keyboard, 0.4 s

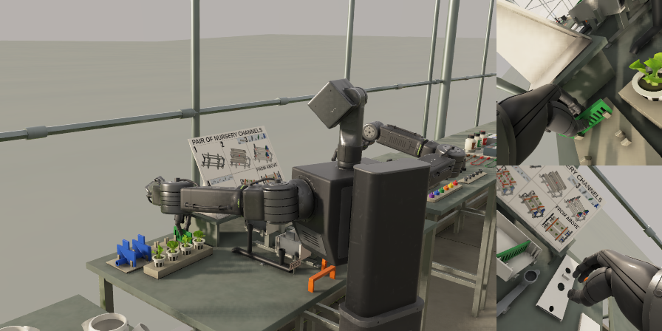R 365 491 1962, -11 99 9, -76 -14 63, 20, tips 12 23 105, 20 56 105, 5 56 105, -8 34 55, -18 33 49. L -217 679 1743, 0 100 0, -66 0 -75, 0, tips 13 -31 104, 20 -43 106, 6 -44 104, -8 -34 51, -18 -34 45. Base. Camera 1545, 0 24 97, 100 -2 0

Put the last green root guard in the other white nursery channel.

R> x1 L> r30 ring 0 0 -1 little 0 -1 -2
